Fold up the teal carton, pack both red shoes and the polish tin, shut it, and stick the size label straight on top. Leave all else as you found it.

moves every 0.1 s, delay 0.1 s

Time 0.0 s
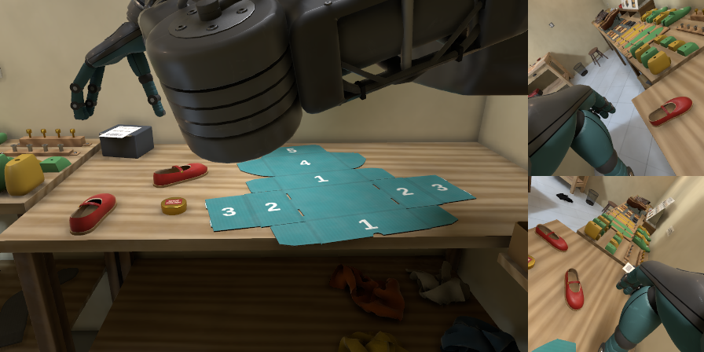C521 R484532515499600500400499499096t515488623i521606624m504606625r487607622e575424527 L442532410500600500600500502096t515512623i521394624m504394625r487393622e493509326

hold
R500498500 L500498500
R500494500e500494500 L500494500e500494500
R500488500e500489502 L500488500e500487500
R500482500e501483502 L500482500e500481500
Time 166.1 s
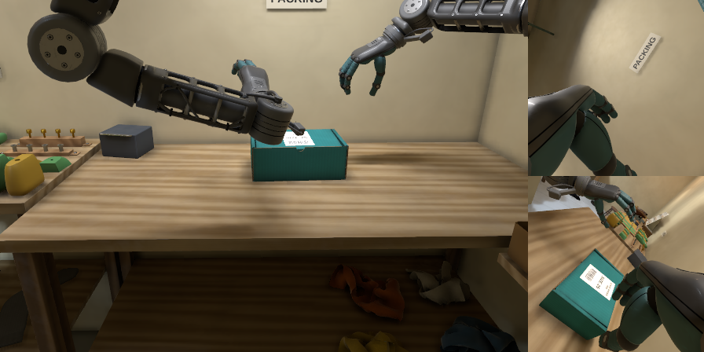C521 R567540514490598517401491493064t515507625i521587626m504585626r487587622e651490440 L485538485457539582492588454082t515502624i521405626m504405626r488404622e419506415

R520488501t500497500i500502500 L479484498
R513492501 L487489499
L495496500
hold
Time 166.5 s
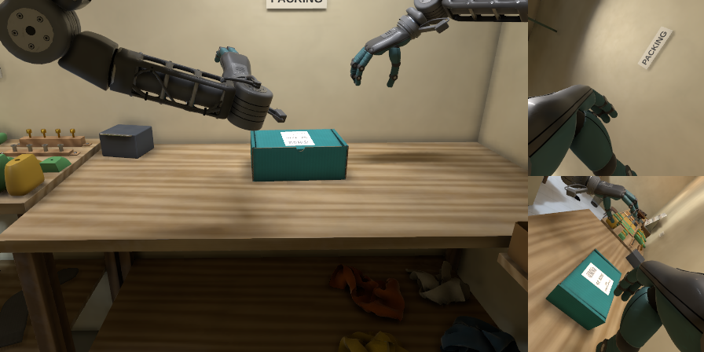C521 R573536514490598517401491493073t515503624i521591626m504590626r487591622e654487439 L478532484458539582492588454083t515502624i521404626m504405626r488404622e413502415

hold
hold
hold
hold
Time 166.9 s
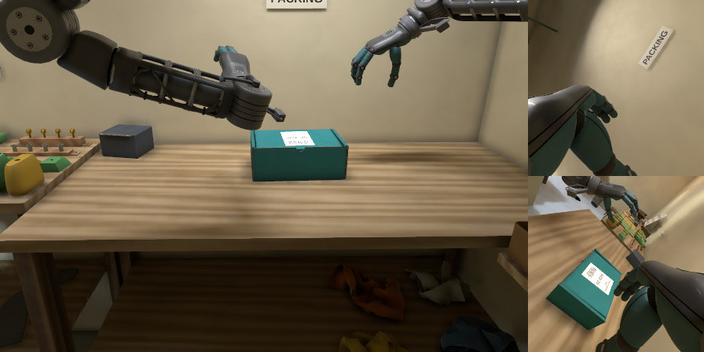C521 R573536514490598517401491493073t515502624i521591626m504590626r487591622e654487439 L478532485457539582492588454083t515502624i521404626m504405626r488404622e413502415

hold
hold
hold
hold
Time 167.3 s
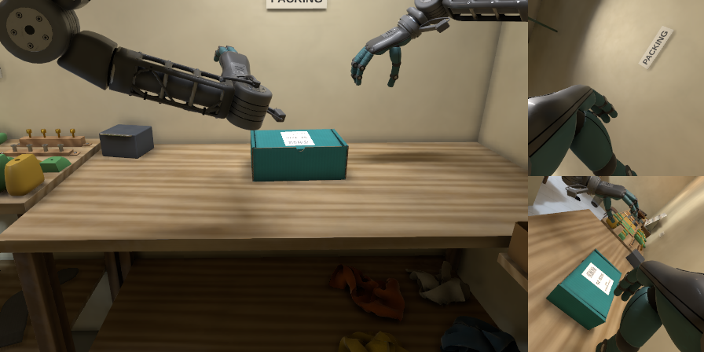C521 R573536514490598517401491493073t515502624i521591626m504590626r487591622e654487439 L478532485457538582492588454083t515502624i521404626m504405626r488404622e413502415

hold
hold
hold
hold
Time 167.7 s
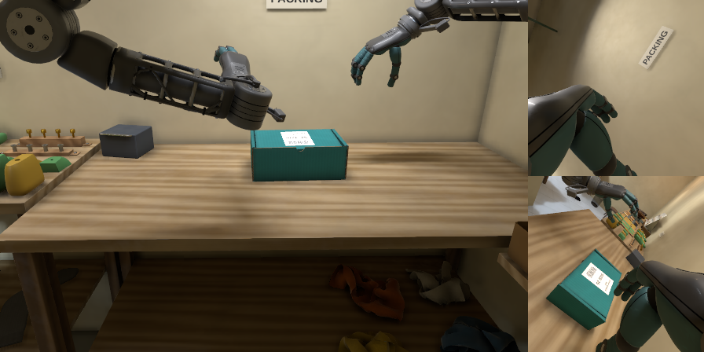C521 R573536514490598517401491493073t515502624i521591626m504590626r487591622e654487439 L478532485457538582492588454083t515502624i521404626m504405626r488404622e413502415

done
